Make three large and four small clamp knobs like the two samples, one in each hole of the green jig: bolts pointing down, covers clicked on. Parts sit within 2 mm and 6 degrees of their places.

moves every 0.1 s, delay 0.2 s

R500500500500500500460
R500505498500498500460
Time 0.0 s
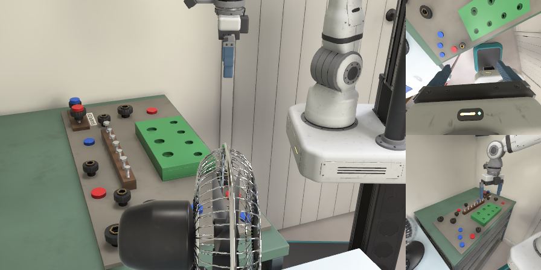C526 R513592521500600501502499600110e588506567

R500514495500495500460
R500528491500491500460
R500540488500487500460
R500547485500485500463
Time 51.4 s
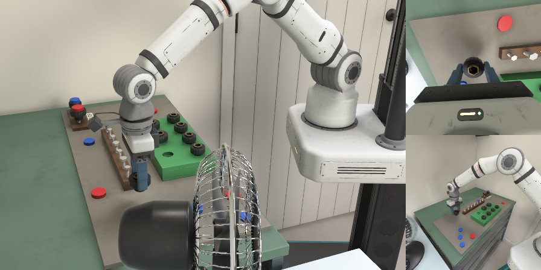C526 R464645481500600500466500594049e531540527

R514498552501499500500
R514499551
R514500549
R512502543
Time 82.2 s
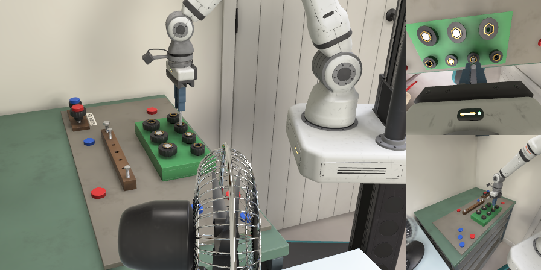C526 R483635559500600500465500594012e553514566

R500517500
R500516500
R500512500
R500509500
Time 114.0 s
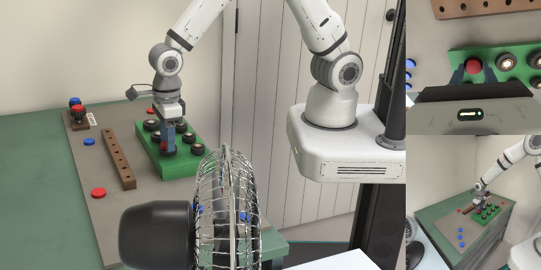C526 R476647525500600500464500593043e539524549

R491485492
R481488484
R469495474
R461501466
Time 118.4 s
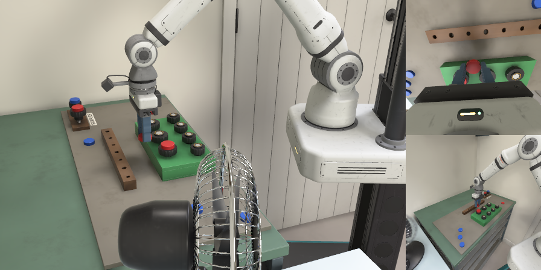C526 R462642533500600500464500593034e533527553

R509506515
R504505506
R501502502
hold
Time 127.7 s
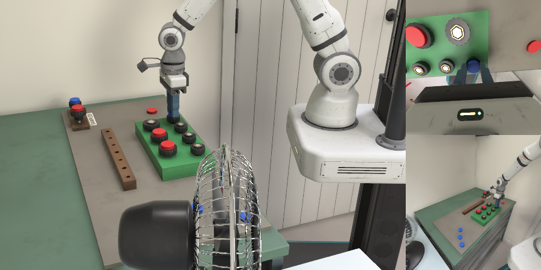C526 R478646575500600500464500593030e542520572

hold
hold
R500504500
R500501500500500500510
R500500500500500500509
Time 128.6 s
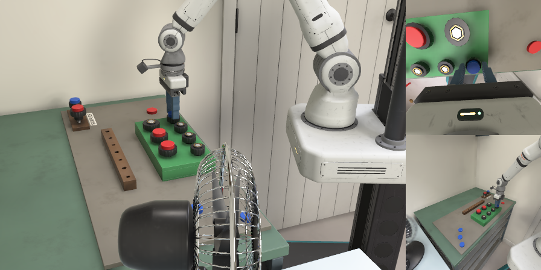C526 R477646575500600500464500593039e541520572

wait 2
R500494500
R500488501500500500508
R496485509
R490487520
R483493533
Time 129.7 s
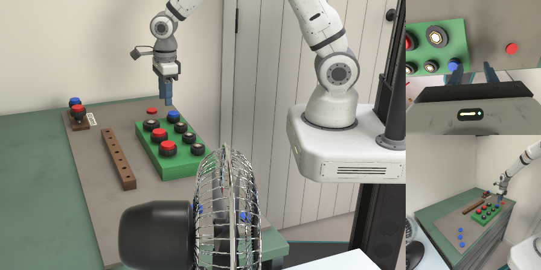C526 R470641589500600500464500593047e541521577

R478513544
R481515538
R485515530
R491514519
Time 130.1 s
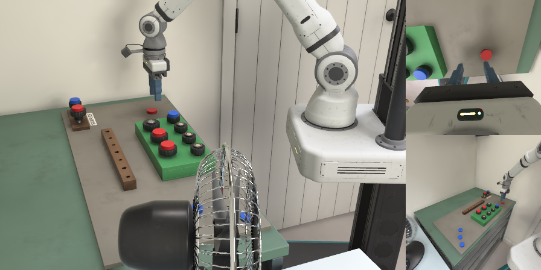C526 R461646608500600499464501593047e532528587

R495512510
R498507504
hold
hold
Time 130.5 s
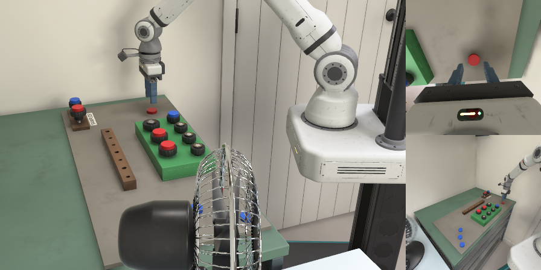C526 R457651615500600500464500593047e526534592

hold
hold
R501506500
R501512500
R501518500
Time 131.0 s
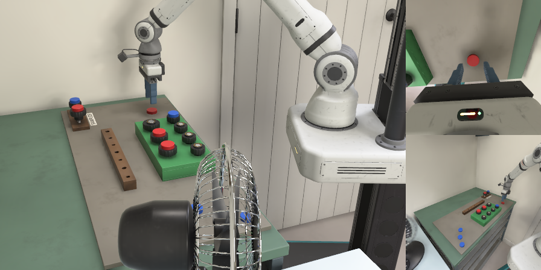C526 R457652616500600500464500593047e526535592

R501520500
R501517500
R500512500500500500475
R500506500
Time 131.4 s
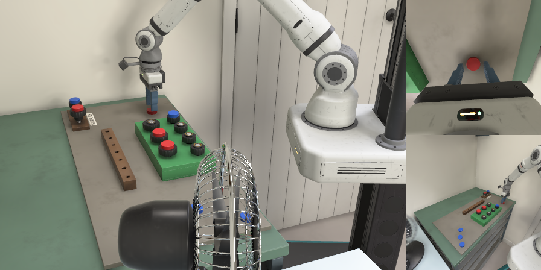C526 R458659615500600500464500593047e523537593

hold
hold
R500500500
hold
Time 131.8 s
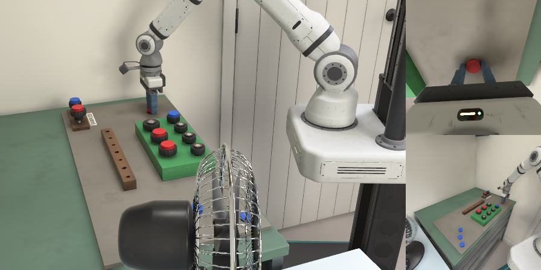C526 R458662615500600500464500593035e522539594

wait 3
R500493500
R500486498
R501480491
R502479482
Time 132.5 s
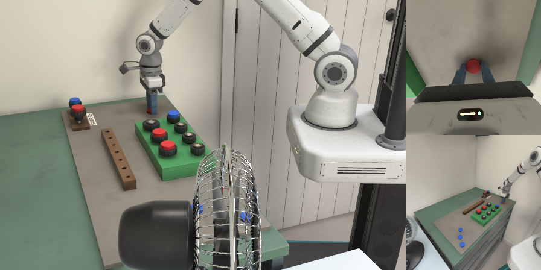C526 R457661616500600500464500593034e522539593

R503478469
R504478458
R505480452
R505483451
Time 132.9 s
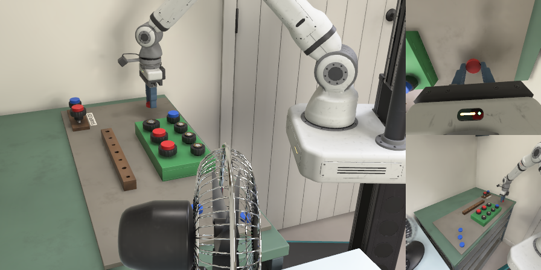C526 R458652608500600500464500593034e526533589

R505485451
R505487450
R505489451
R505492453
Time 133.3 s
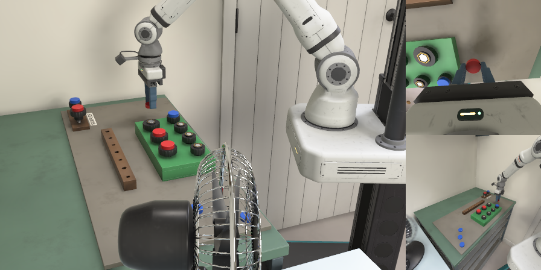C526 R460645588500600500464499593034e531527578

R504496459
R503499466
R502503477
R501506487
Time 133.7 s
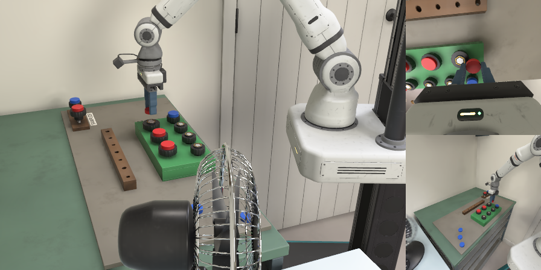C526 R462642571500600501464499593034e534525569

R501505494
hold
hold
hold
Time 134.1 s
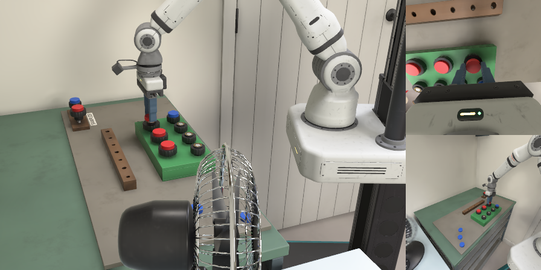C526 R462643562500600500464500593034e534525566

hold
R500502501
R501504501
R501506500
R500506500
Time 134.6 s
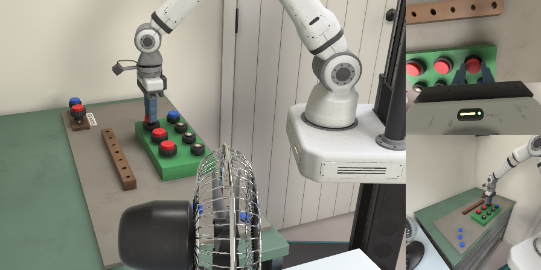C526 R462644563500600500464500593034e534525566

R500506500
R500506500
R500508500
R500510500
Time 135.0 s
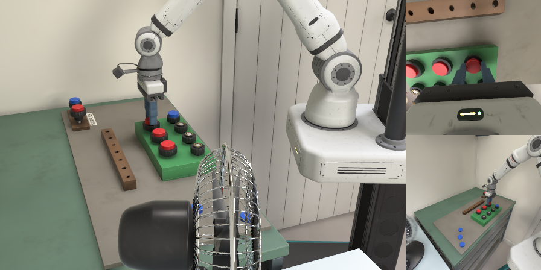C526 R462646562500600500464500593034e532526566

hold
hold
hold
R501504500
R501501500500500499510
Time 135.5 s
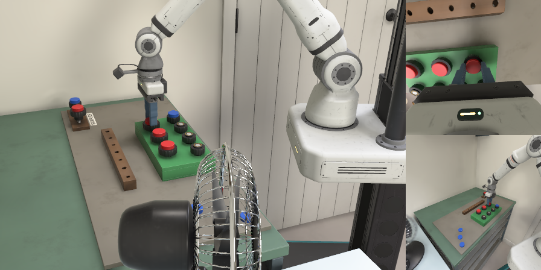C526 R462646563499600500464500593034e532526566

R501500500500500499509
hold
R500500500
hold
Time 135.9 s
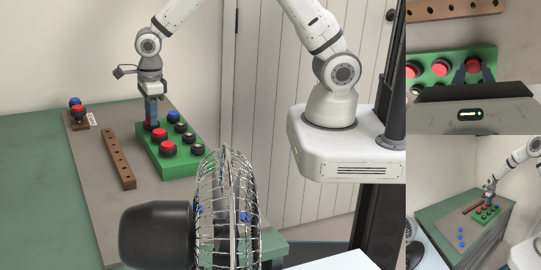C526 R462646563500600500464500593036e532526566

hold
hold
R500494500
R501488498
R504485490
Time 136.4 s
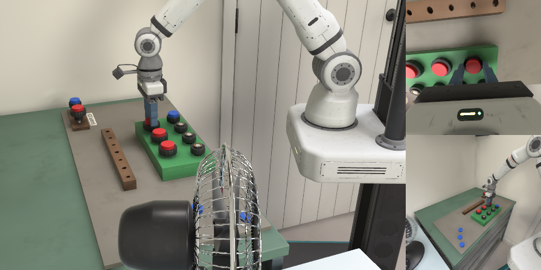C526 R462646563500600500464500593043e532526566

R509486478
R514489464
R518492454
R520495450
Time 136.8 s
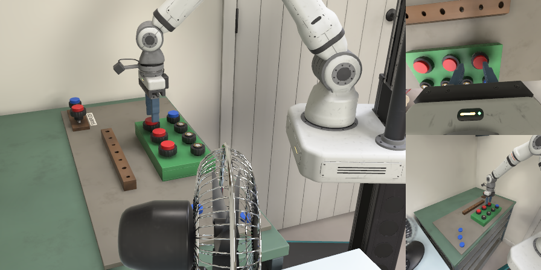C526 R465641557500600500464500593043e536524565

R520497449
R520498449
R520500448
R520501448
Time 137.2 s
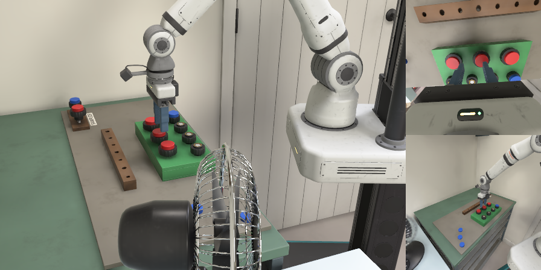C526 R472639536500600501464499593043e541521556

R520502449
R520503449
R520505449
R520506449
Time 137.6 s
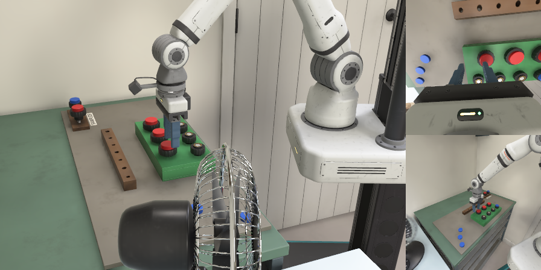C526 R481639514500600501464499593043e545521547

R520508449
R519510451
R518512453
R516515460
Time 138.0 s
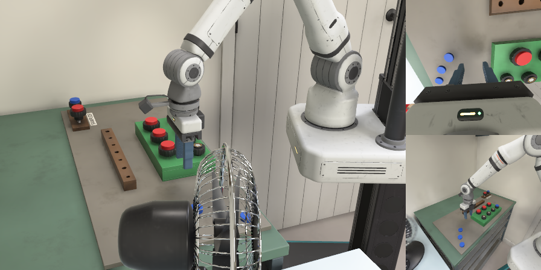C526 R488642496500600501464499593043e546524537

R512517469
R508516481
R504513490
R501508496
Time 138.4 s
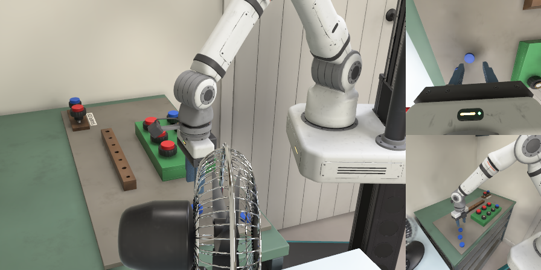C526 R494649478500600501464499593043e546529527

hold
R500500501499500500500
hold
hold
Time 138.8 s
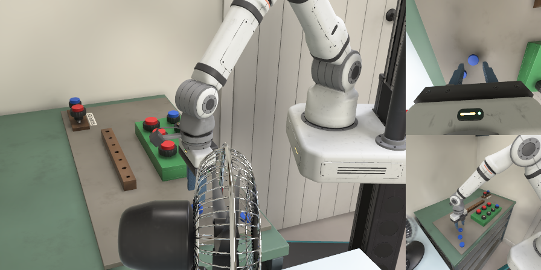C526 R495652476500600501464499593043e545531524

hold
R500506499
R500512499
R500518499
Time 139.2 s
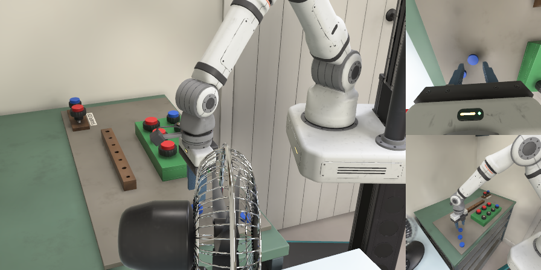C526 R495652477500600500464500593043e545531524

R500520500
R500517500
R500511500500500500475
R500506500
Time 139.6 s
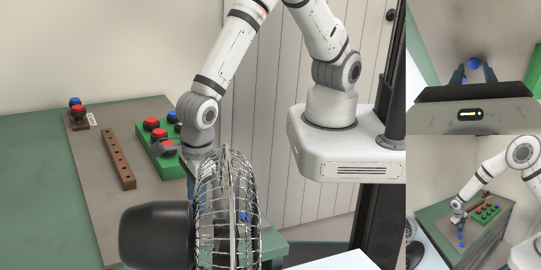C526 R495659476500600500464500593043e543534522

hold
hold
hold
hold
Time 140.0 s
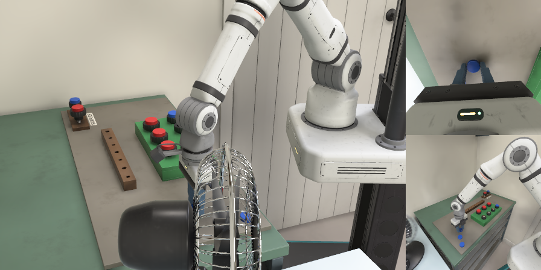C526 R495661476500600500464500593032e542535521

hold
R500493500
R500486502
R499479510
R498477521
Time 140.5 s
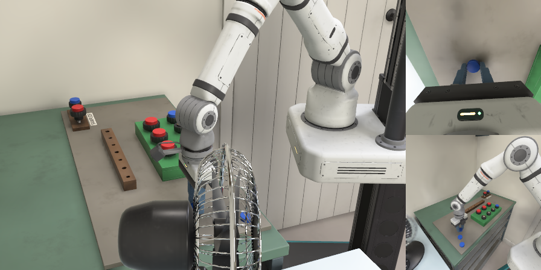C526 R495660476500600500464500593030e542535521

R495477535
R493478546
R492481552
R492483554
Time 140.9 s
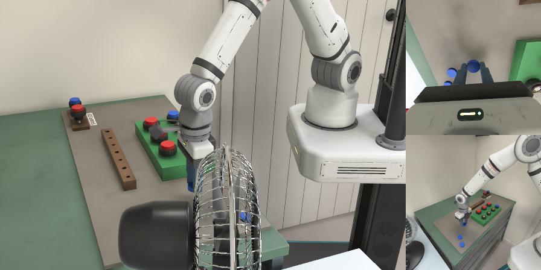C526 R494650487500600500464500593030e545528528

R492486555
R491488555
R491489555
R492491556
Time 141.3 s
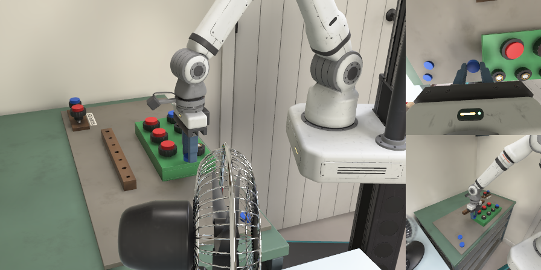C526 R491644509500600499464501593030e548521542

R492492556
R491494556
R491496556
R492499554
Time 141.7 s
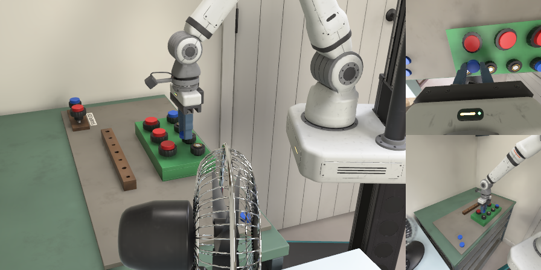C526 R487640532500600499464501593030e550517554

R493502548
R494506539
R496509526
R498510515
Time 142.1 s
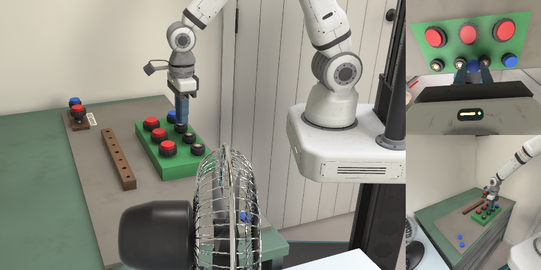C526 R485640553500600499464501593030e550516563

R499507506
hold
hold
hold
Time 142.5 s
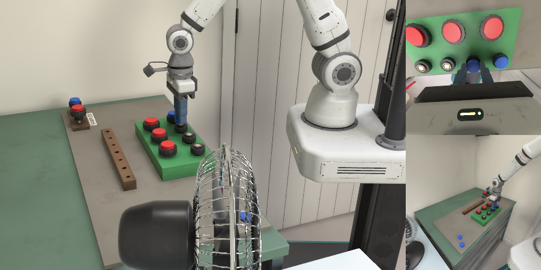C526 R484643559500600500464501593030e547517565

hold
R500502500
R500504500
R500506500
R500505500
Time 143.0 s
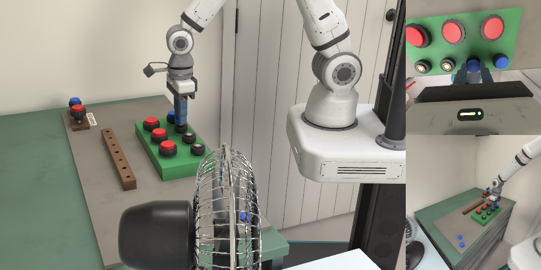C526 R484644559500600500464500593030e547517565

R500506500
R500506500
R500507500
R500510500
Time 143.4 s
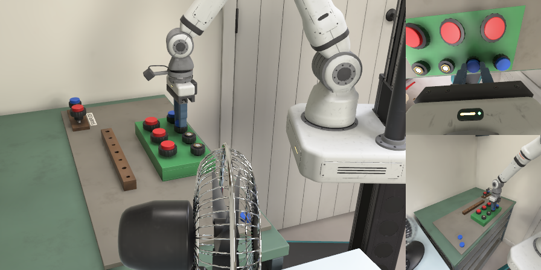C526 R484646559500600500464500593030e545518565

hold
hold
hold
R500504500
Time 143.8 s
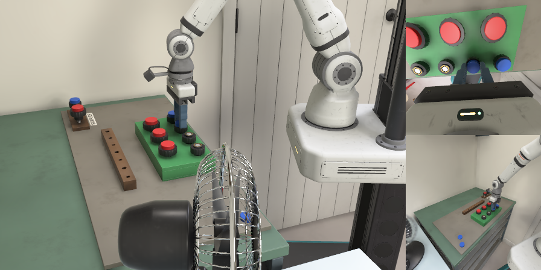C526 R484647558500600499464500593030e545518565

R500501500501500500510
R500500500501500500509
R500500500500500500500
hold
hold
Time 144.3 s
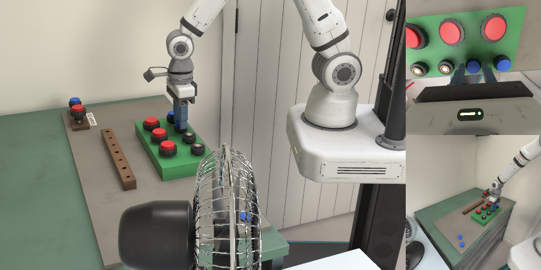C526 R484647558500600500464500593039e545518565

hold
R501494500
R501488498500500500504
R503484491
R506485480
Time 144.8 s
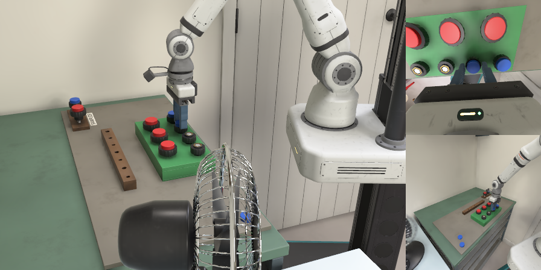C526 R484646559500600500464500593039e545518565

R510488466
R514493454
R516498449
R516501448
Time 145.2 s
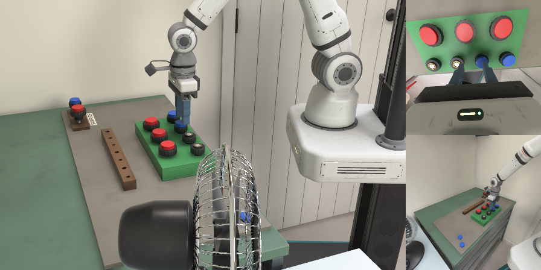C526 R486640551500600500464500593043e551516562

R516503448
R516504448
R516505448
R515506448
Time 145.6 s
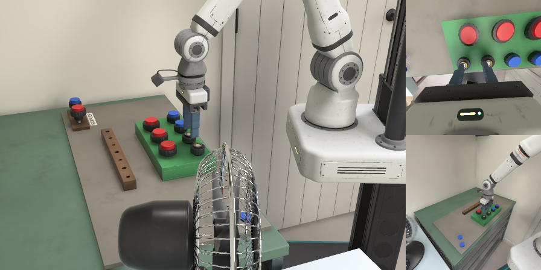C526 R492640529500600501464499593043e553515554

R515507448
R515507449
R516508449
R516509449
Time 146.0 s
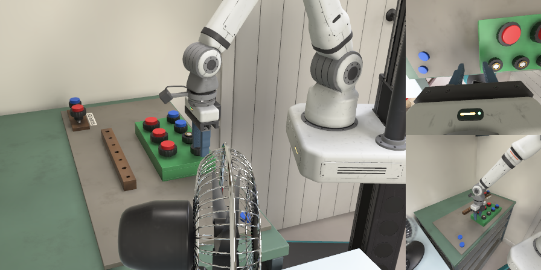C526 R498642508500600501464499593043e553518544

R515510449
R514510452
R512510458
R510510466
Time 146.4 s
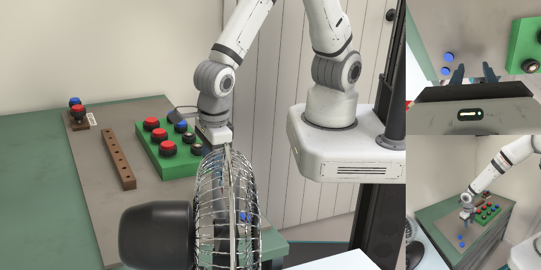C526 R505646487500600501464499593043e553522532

R507509476
R505508486
R502505493
hold
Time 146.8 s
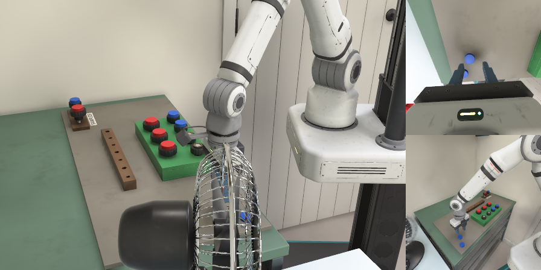C526 R509650472500600501464499593043e553527523

R500500500
hold
hold
hold
R499506500
